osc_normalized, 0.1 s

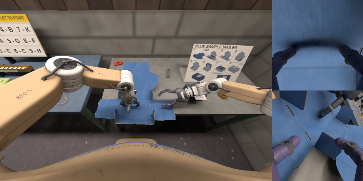R 390 -174 885, -4 88 -47, 56 41 72, 58, tips 0 -38 146, 0 37 146. L 382 37 819, 18 -2 -98, 3 100 -1, 73, tips 0 45 146, 0 -44 147. Base. Head 0 54. Camera 89 -2 1412, 58 0 -81, 0 -100 0

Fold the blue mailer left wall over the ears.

[0.004, 0.023, 0.056, 0.045, 0.139, -0.055, 0.07, 0.000, 0.000, 0.000, 0.000, 0.000, 0.000, 0.000, 0.000, 0.000, 0.000, 0.000, 0.000, -0.15, 0.000, 0.000, 0.000, 0.000, 0.000, 0.000, 0.000, 0.000, 0.000, 0.000, 0.000]
